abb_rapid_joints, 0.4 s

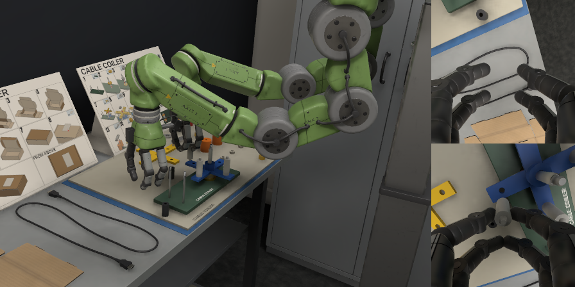R joints -30 2 56 49 129 136 11, 489 37 115, 0 0 -100, -85 53 0, 12, tips 18 -14 146, 18 15 146, -18 6 142, -18 -6 142. L joints 20 -18 68 68 107 163 55, 446 331 159, 0 -1 -100, -85 52 0, 30, tips 18 23 147, 18 -23 147, -18 -23 146, -18 23 147. Torso joints 778. Base. Camera -95 1259 737, 34 -85 -41, -91 -40 7
T_ROB_R: MoveAbsJ [-29.9,1.8,55.8,49.1,129.0,135.8,10.7], vmax, fine, tool0;
T_ROB_R: g_MoveTo 12.5;
T_ROB_R: Set_thumb [18.1,-13.8,145.9];
T_ROB_R: Set_index [18.4,14.6,146.1];
T_ROB_R: Set_middle [-18.4,6.0,142.5];
T_ROB_R: Set_ring [-18.4,-5.7,142.5];
T_ROB_L: MoveAbsJ [20.3,-17.7,67.8,67.6,107.4,162.6,55.3], vmax, fine, tool0;
T_ROB_L: g_MoveTo 29.8;
T_ROB_L: Set_thumb [18.3,23.1,146.9];
T_ROB_L: Set_index [18.4,-22.7,146.8];
T_ROB_L: Set_middle [-18.4,-23.0,146.4];
T_ROB_L: Set_ring [-18.4,22.7,146.7];
Set_torso [777.6];
Set_base [0.0,0.0,0.0];

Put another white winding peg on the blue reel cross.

T_ROB_R: MoveAbsJ [-28.9,-1.4,56.3,51.4,129.4,135.2,10.2], vmax, fine, tool0;
T_ROB_R: g_MoveTo 0.0;
T_ROB_R: Set_thumb [18.1,-1.6,140.8];
T_ROB_R: Set_index [18.4,-3.5,138.8];
T_ROB_R: Set_middle [-18.4,-1.8,138.4];
T_ROB_R: Set_ring [-18.4,2.1,138.5];
T_ROB_L: MoveAbsJ [20.3,-17.6,67.7,67.6,107.4,162.5,55.4], vmax, fine, tool0;
T_ROB_L: g_MoveTo 29.9;
T_ROB_L: Set_thumb [18.3,23.2,146.9];
T_ROB_L: Set_index [18.4,-22.8,146.7];
T_ROB_L: Set_middle [-18.4,-22.5,146.4];
T_ROB_L: Set_ring [-18.4,22.3,146.8];
Set_base [-0.1,0.0,0.0];
